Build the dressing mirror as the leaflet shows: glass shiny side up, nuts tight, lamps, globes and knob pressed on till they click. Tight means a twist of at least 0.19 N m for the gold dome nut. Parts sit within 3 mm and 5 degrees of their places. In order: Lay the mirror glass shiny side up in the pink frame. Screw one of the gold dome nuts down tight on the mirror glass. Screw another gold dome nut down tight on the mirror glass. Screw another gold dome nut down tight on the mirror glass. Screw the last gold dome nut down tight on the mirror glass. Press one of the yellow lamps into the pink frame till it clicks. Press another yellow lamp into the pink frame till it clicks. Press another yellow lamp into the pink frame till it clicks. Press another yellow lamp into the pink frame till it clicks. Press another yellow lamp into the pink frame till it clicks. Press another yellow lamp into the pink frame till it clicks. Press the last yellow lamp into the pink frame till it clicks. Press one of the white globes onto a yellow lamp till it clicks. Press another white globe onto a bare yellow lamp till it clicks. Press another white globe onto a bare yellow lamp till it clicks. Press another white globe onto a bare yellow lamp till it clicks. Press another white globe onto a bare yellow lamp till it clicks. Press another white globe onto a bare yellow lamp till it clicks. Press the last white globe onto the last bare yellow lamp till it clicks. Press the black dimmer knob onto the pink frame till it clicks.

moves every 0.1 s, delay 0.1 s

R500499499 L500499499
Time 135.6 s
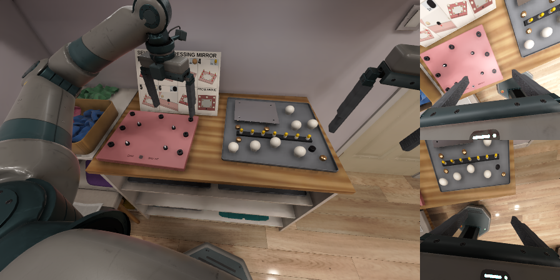C549 R587567311500600500592500461128e648537266 L469588362500600500592500461128e393557352 E522549

B505502506
B515507519
B527513533
B533517540
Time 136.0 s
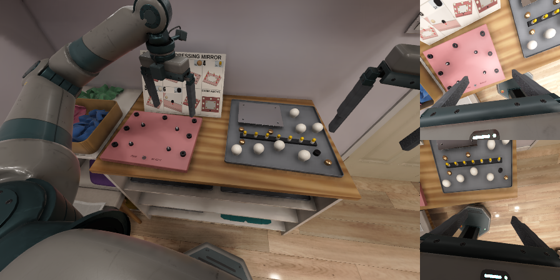C549 R587566311500600501592501461128e648537264 L469587363500600501592500461128e394557354 E522549

B531516538
B521510526
hold
hold
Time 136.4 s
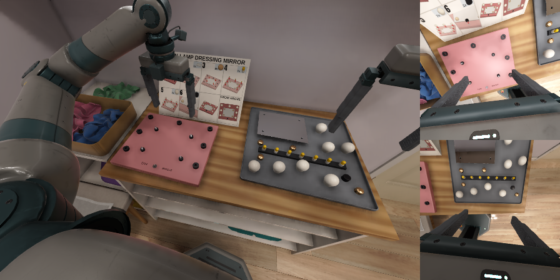C550 R586567310500600499592499461128e648537262 L469588361500600499592499462128e394556349 E522549

hold
hold
hold
hold
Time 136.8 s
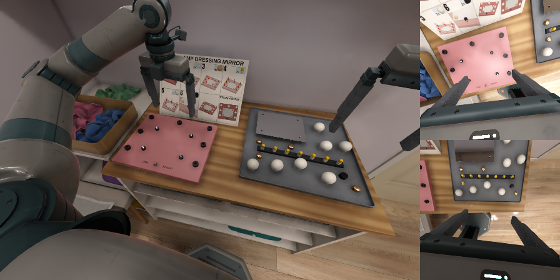C549 R587567311500600500592500461128e647537266 L469587362500600500592500461128e393557353 E522549

hold
hold
hold
hold
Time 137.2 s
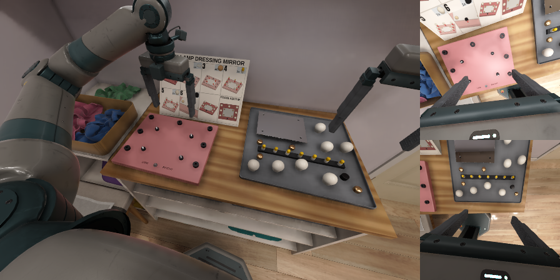C549 R587567311500600500592500461128e647537266 L469587362500600500592500461128e393557352 E522549

hold
hold
R502503504500500500460e501498498 L506501500500500500460e503496502
R504507511501499501460e502494495 L515503500500499499460e508491505
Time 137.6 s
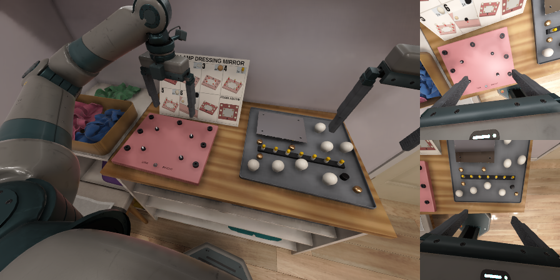C549 R587567311500600500592500461128e648537266 L469588362500600500592500461126e393557352 E522549

R508515524501499502460e502489493 L529508503500499498460e514484507
R511522536501498503470e501486494 L542512505499498497472e521479513
R515528545501498503500e499487498 L551515508499498496500e529477514
R517531550502498504500e496498506 L556517510499498496500e537486516
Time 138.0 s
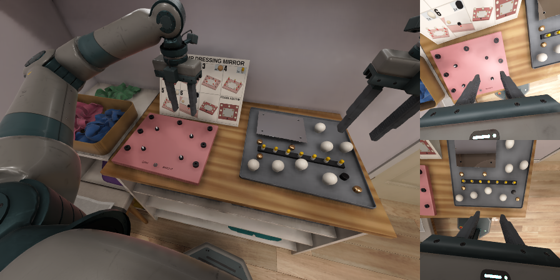C549 R589573320498600500593502463060e648533264 L480591363502600499593498463060e397552354 E522549

R517531552503498504500 L558517511499498496500
R516532552503498504500 L559517512499498496500
R516532552503497504500 L560517514499497495500
R516532551503497503500 L560518516500497495500
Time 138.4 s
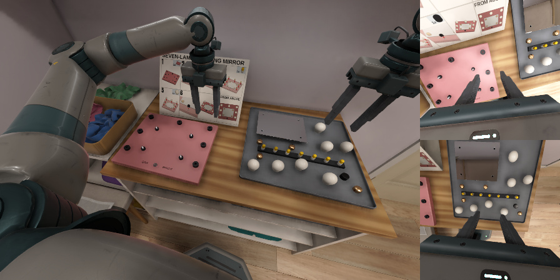C549 R595583338492600501593507465060e646535267 L500597367506600497594493465060e411549360 E522549

R515531551503498503500 L559518518500498495500
R515531550503498503500 L559518519500498495500
R515530549502498503500 L558517521500498495500
R514530548502498503500 L558516524500497496500
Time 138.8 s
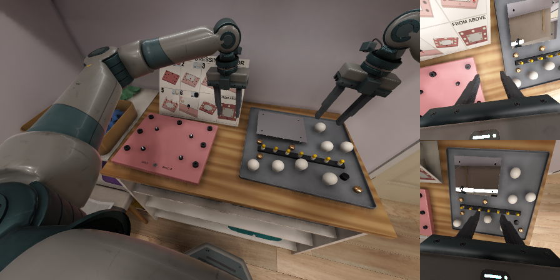C549 R601595356488599503594512468060e641542275 L520603374511599496594488468060e428553364 E522549

R513529546502498503500 L557515526499498496500e554507503
R513528545503498503500 L556515527500498496500
R513528544503498503500 L555515528500498495500
R511527542503498503500 L554516528500498496500e555514494
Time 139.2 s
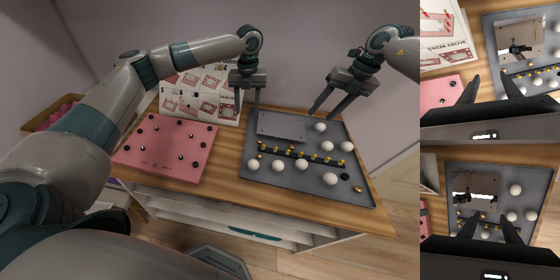C549 R606605373483599504594517471060e633548285 L540609383515599494594484471060e446555365 E522549

R507530538 L550520525500498496500
R502533533502499501500 L545524519500498497500
R497533524 L535527511
R493530516 L525525505
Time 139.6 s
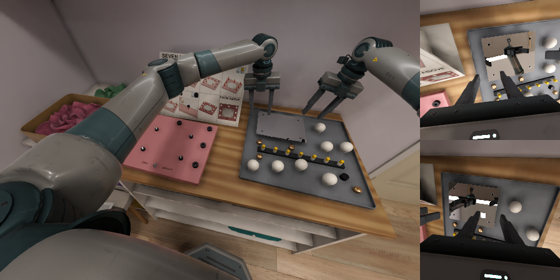C549 R609616386480598505594521473060e622553295 L558617391519598493594480473060e465560363 E522549

R493522508501500500500 L516520501
R493515504 L509514499
hold
hold
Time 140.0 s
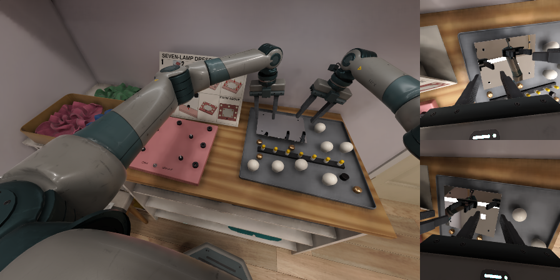C549 R608624389480598505594521473060e616557300 L563624392519598494594480473060e473564360 E522549

hold
R498499498
hold
hold
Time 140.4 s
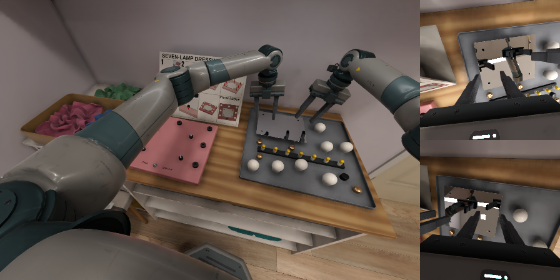C549 R607625389480598506594521473060e616558300 L564625392519598494594480473060e473564360 E522549

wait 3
R498498497 L498498498
hold
hold
R499498498
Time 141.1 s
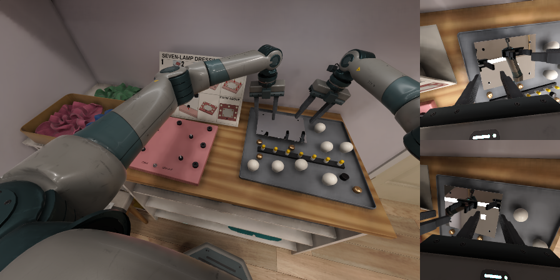C549 R607624389480598506594521473060e616558299 L563624392520598494594480473060e472564360 E522549

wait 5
R499505501 L499506497
R499512504 L499513495
R499521504500499500500 L499521495500499500500
R499524503 L499524497
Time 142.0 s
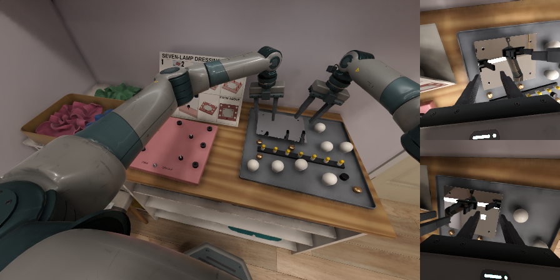C549 R607626390480598506594521473060e615559301 L563626391519598494594480473060e472566361 E522549

R499522500 L499522498
R498516499 L500517498
R497509499 L501509498
R496504499 L503503497
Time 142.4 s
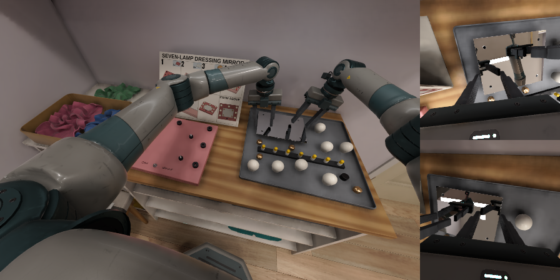C549 R607634391479598505594521474060e612562302 L563634391520598494594480474060e472570359 E522549

R495500499 L504500497
R495499499 L504499498
L503499498
hold
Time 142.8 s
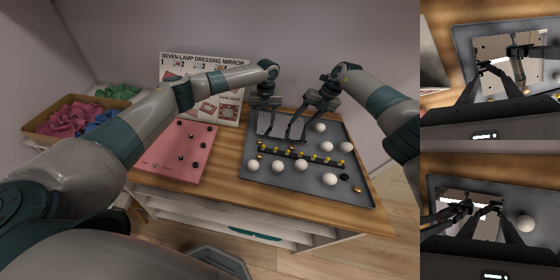C549 R606635391480598505594521474060e611563302 L564636390519598495595480474061e473571359 E522549

hold
R495492499 L503493498
R495485499 L503486498
R496476499 L503477498
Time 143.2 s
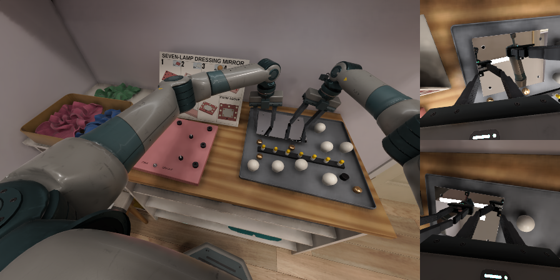C549 R606635391481598505594520474061e611563302 L564635390518598495595481474061e474571359 E522549

R495472498 L502472497e501484502
R495475498 L502474497e503485502
R495481498 L502480498
hold
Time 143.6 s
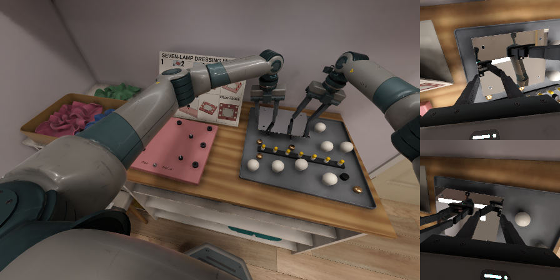C549 R606627391481598505594520474061e612559302 L564627390519598495595481474061e473566360 E522549

hold
hold
R492493493 L499492492
R489488485 L495488484
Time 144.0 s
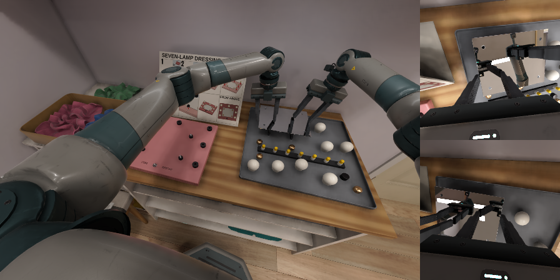C549 R606625391481598505594520474061e612558302 L564626390519598494595481474061e473564360 E522549

R483483473 L490483472
R479481462 L486481462
R474482453 L481483453
R469486446 L476487446
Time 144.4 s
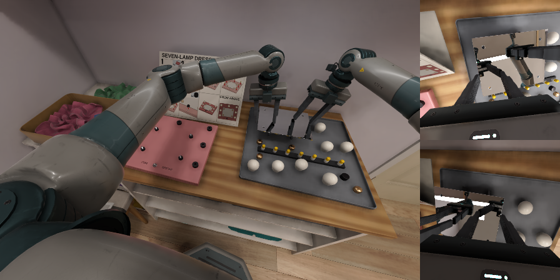C549 R602621382481598506595520474061e623557294 L560621381519598495595481474061e467564362 E522549

R460491449 L467491448e460506504
R449495457 L456494456e452503504
R439497468 L446496468
R432498478 L439498478
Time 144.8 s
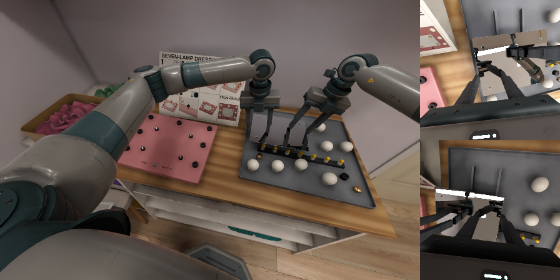C549 R588618366481598506595520474061e634557284 L547619365519598496595481474062e452565364 E522549

R429498486 L436498486
R428498490 L435498490499501499500
R428498493 L435497493
R428498496 L435497496
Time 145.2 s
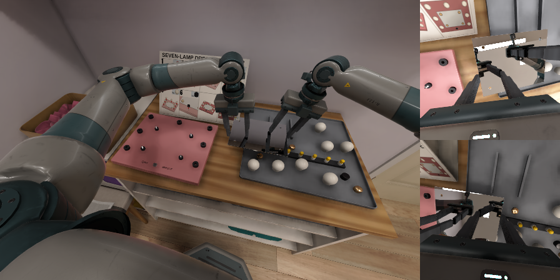C549 R566618361481598506595520474061e630558288 L525619360519598495595480474062e431566363 E522549

R428498498500500501500 L435497498
R428498499 L435498499
R428498499 L435498499e435495474
R429498500 L435498500e437491471
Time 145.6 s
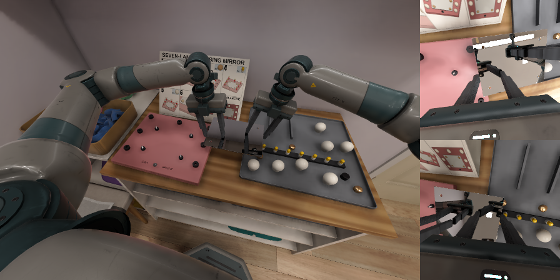C549 R543618361482598506595519473061e619558298 L501619360519598495594480474062e408566357 E522549

R429497500 L436497500
R429498500 L436498500
R429497500 L436497501
R429498500 L436497501500501499500
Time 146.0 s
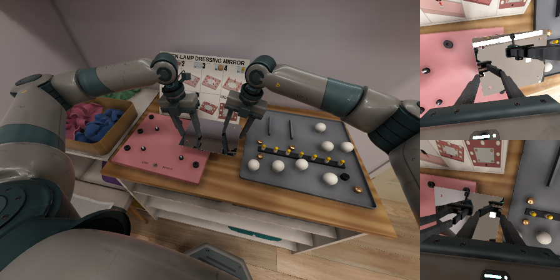C549 R520619362482598505595519473061e603558308 L478619361519598494594480474062e386563346 E522549

R430497500 L436497501
R430498500 L436497500
R431498500501500502500 L437498501
R433500499 L439500500
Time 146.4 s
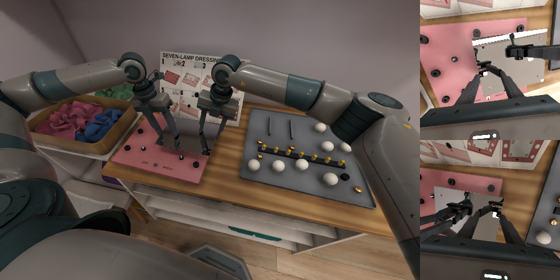C549 R496619363482598505595519473061e584558315 L455619362520598494594480473061e368559331 E522549

R442505499 L448505500
R454512499 L460511500
R469515499 L475515500
R482514499 L489514500
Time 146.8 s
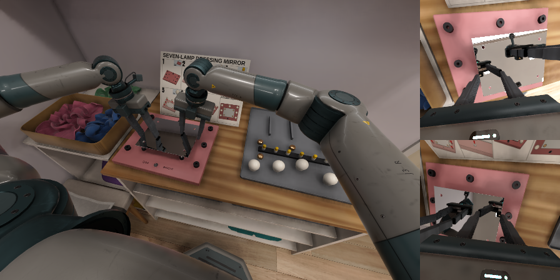C549 R479622364482598506594519473061e567559318 L437622363520598494594480473061e357555317 E522549

R491509499 L497509499
L502504498
L503500498
hold
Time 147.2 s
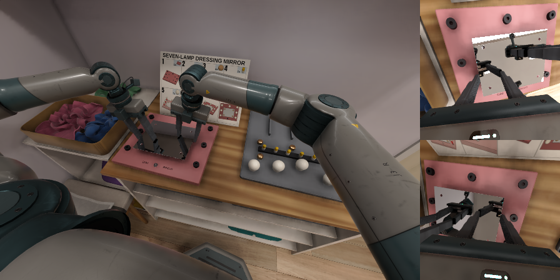C549 R476626364481598506594519473061e563561318 L434626363519598494594480473061e355555314 E522549

hold
R497498498
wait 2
R497500498500501501500 L503500499500501499500
R497502498 L503502500
R497503498 L503504500
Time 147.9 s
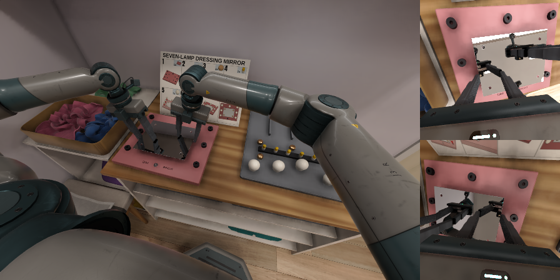C549 R476626364481598506594519473061e563561318 L434626363519598494594480473061e355555314 E522549

R497503498 L504503499
R497503498 L504503499
R497502498 L504502499
R497501498
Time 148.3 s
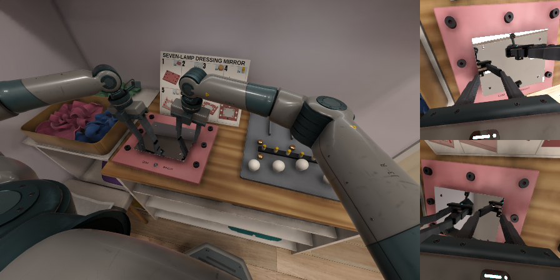C549 R476628364482598506594519473061e563562318 L434628363519598494594480473061e355555315 E522549

hold
hold
hold
R497500498 L504500498
R497503498 L504503498
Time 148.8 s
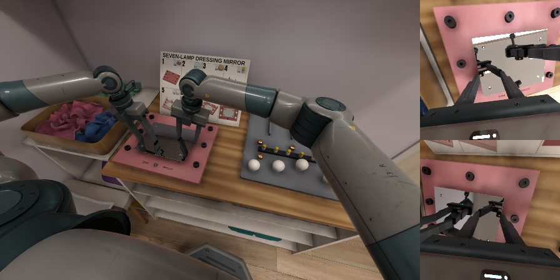C549 R476629364482598506594519472061e563563318 L434629363519598494594480473061e355555315 E522549

R497505498 L504505498
R497504498 L504504499
R497502498 L504502499
hold
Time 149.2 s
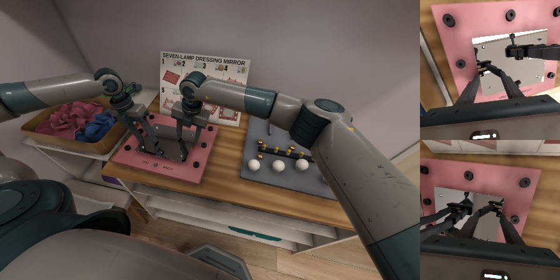C549 R476631364482598506594519473061e563564318 L434631363519598494594480473061e355556315 E522549

hold
R500497498 L501498500
R502496497500500502500 L498497500
R504492497 L497493501
R505486497 L496486500
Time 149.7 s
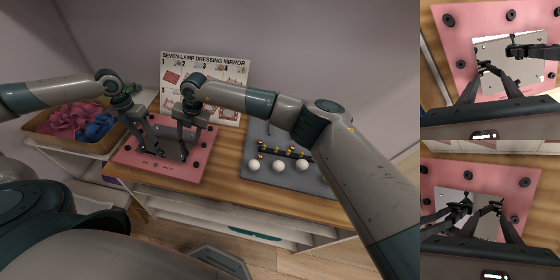C549 R476631364481598506594520473060e563564318 L434631363519598494594480473060e355556315 E522549

R506472497 L497472501
R508460496500500500477 L498459502
R520455491500501500500 L503455507
R534460484500502499500 L508459512501500501500
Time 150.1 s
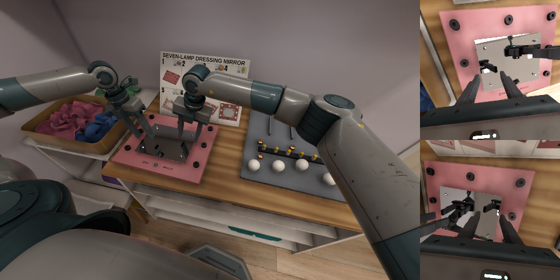C549 R478623363480598506594521473042e566560318 L433623364520598494594479473060e354554314 E522549

R549474478499503498500e546490493 L510472514501501502500
R557487474498504498500 L510483512501500503500
R561496472498504497500 L508491511500500503500
R561499472498504497500 L508494510501500503500
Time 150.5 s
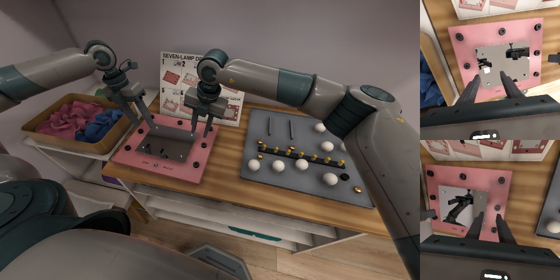C549 R492613357482598506593519469037e581555316 L435612369518598495594481472060e357554319 E522549

R561500471498504497500 L508495511501500503500
R562501471498504497500 L510495511e513502517
R562501471498504498500 L511495513501500503500e515502519
R562501471498503498500 L511496514e516502519
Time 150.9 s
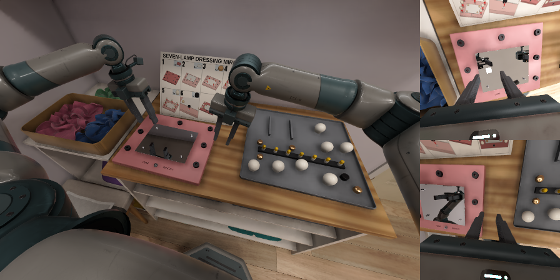C549 R513613347485599506592516464037e601555309 L438611373515599496595484472060e361556324 E522549

R562500471498503497500 L512496514501500503500e516502519
R562500471498504497500 L511496514
R561500471498504497500 L512495513501500503500
R562501472498504497500 L511495513501500503500
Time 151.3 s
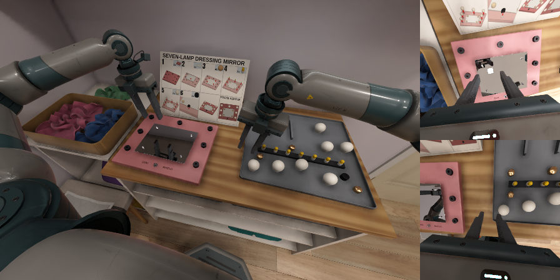C549 R534612337488599505591513460037e619554298 L442610378512599496595487472060e366556330 E522549

R562501472498504497500 L512496514501500503500
R562501471498504497500 L511496514501500502500
R561500471498504497500 L511496514501500502500
R560500471498504498500e539497451 L511495514502500503500
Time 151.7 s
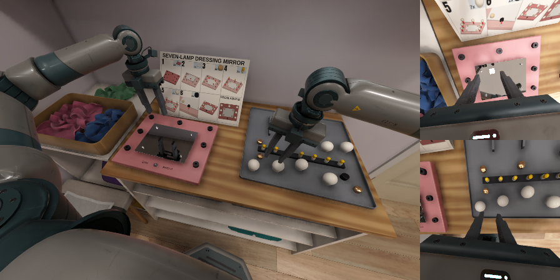C549 R556613328491600504589510456037e636554284 L446608384509600497596490472060e372556336 E522549

R561500472498504498500e536496449 L512495514
R562500472499504497500 L512496514501499503500
R561499471499503497500 L512495514501499503500
R561500471498504497500 L511496513
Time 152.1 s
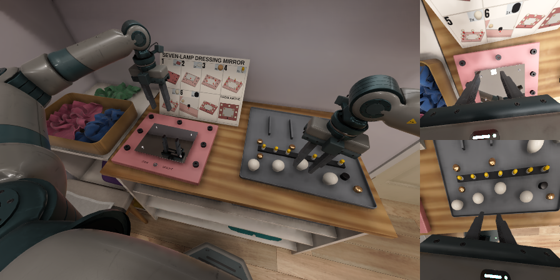C549 R577613318494600503587507451037e649553265 L449607389506600498596493472060e378556341 E522549

R561500472498504497500 L511496513501500503500
R560500472498504497500 L511496514
R558500473499503497500 L511496513501500502500
R554500475499503498500e513497451 L510496512501500502500
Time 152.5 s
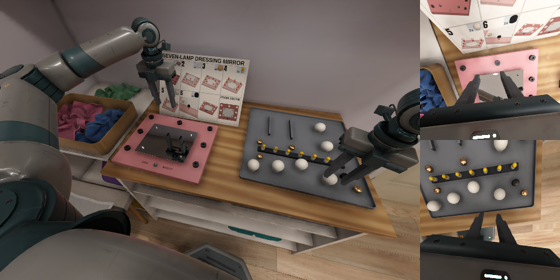C549 R598613309497600501585503447037e658553245 L453606394503600499596497473060e384557346 E522549

R546500478499503498500e509495460 L508496510501500502500
R536499482499503498500 L507497508501500502500
R526499487 L504498506
R517499492 L502498504501500501500
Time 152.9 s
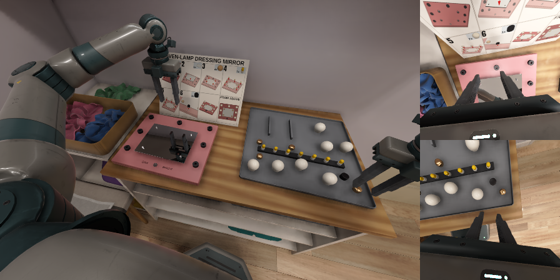C549 R615613301499600500583501444037e661552229 L456605398501600499596499473060e389556350 E522549

R509499495 L501499502
hold
R501499499
L500499499
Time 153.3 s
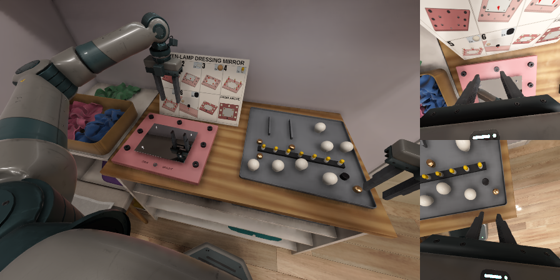C549 R620613299500600500583500443037e662552225 L457605400500600500596500473060e390556350 E522549

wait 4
R500500500 L500499499
hold
hold
hold
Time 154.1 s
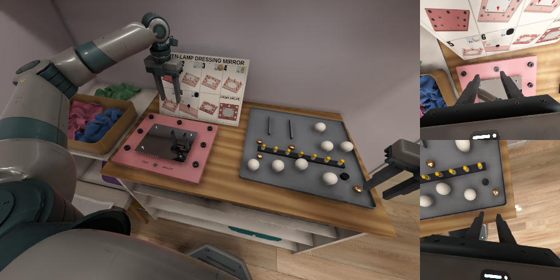C549 R620613299500600500583500444037e662552225 L457605400500600500596500473060e390556351 E522549

B500501501
B501508509
B502521525
B503534541
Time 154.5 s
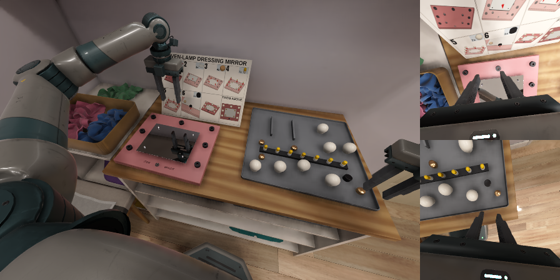C549 R619614299499600500583501443037e661552224 L457604400499600500596501473060e391556352 E522549

B503545554
B503552562
B504553563
B504549559
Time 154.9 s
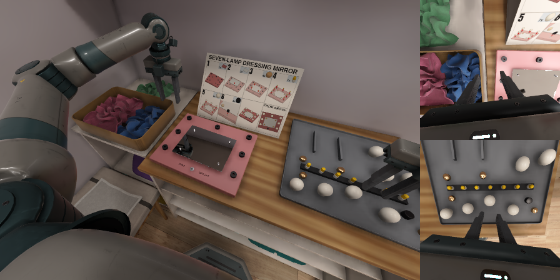C549 R620613299500600500583500444037e665552219 L457605400500600500596500473060e396556351 E522549

B503540550
B502529536
B501515520
hold
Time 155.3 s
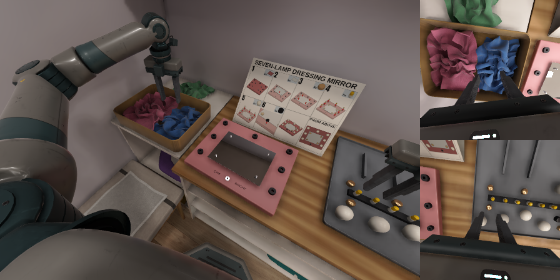C549 R621613298500600500583500444037e665552222 L458605399501600500596499473060e393556350 E522549

hold
hold
hold
hold
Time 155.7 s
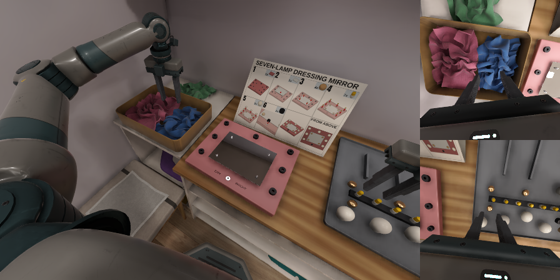C549 R620614299499600500582500443037e661552225 L457604400500600500596500473060e390556351 E522549

hold
hold
L501498498
hold
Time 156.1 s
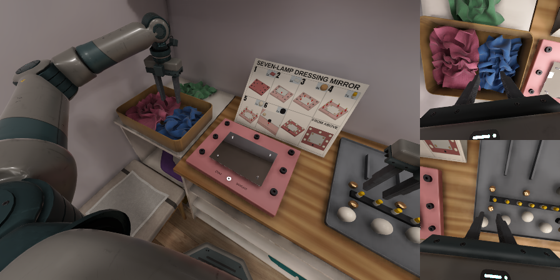C549 R620613299500600500583500444037e662552225 L457605400500600500596500473060e390556350 E522549

hold
hold
E497500
E479500
E449500
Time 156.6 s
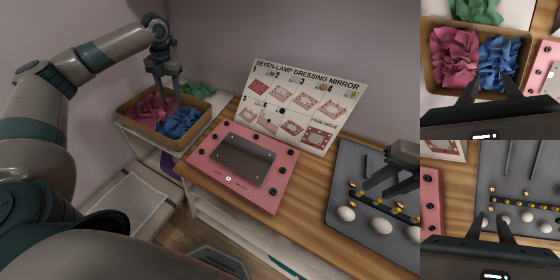C549 R619613300500600500583500444037e662552226 L456605399500600500596500473060e389556350 E522549

E416500
E391500
E382500
E392500
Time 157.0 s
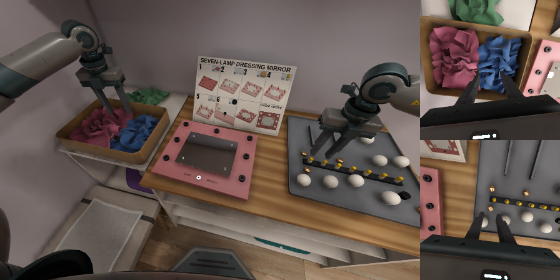C549 R587613338500600500597500477037e653552285 L399605373500600500600500509060e355556303 E501549

E419500
hold
hold
hold
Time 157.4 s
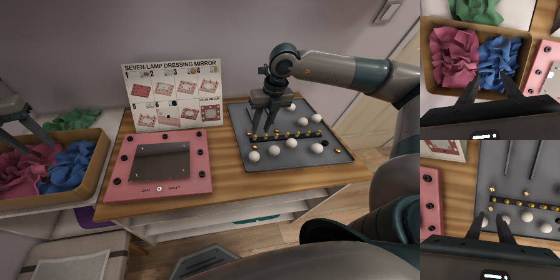C549 R547613362500600500599500511037e627552333 L358605333500600500591500542060e339556252 E482549

hold
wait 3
R501507499
R501516499
R502526499
